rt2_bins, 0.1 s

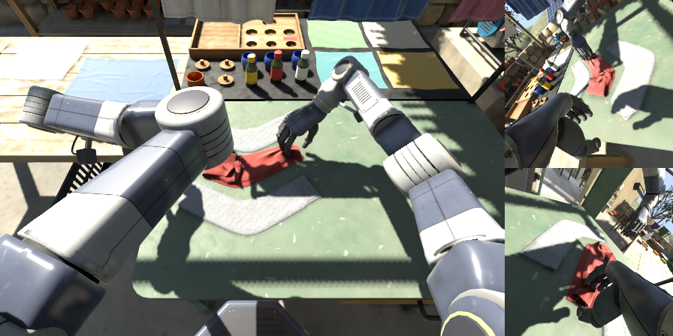R 580 -130 832, -3 6 -100, -40 91 7, 44, tips 15 17 124, 21 76 126, 4 76 125, -13 77 121, -28 79 109. L 486 253 892, 0 0 -100, -50 87 0, 42, tips 15 -18 124, 21 -75 125, 4 -75 125, -12 -76 122, -28 -78 109. Base. Head 0 55. Camera 107 0 1401, 57 0 -82, 0 -100 0

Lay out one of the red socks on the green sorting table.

0 128 128 125 128 128 128 139 128 128 128 128 128 128 128 128 128 128 128 128 128 128 128 128 128 128 128 128 128 144 128 128 128 128 128 128 128 128 128 128 128 128 128 128 128 128 128 128 128 128
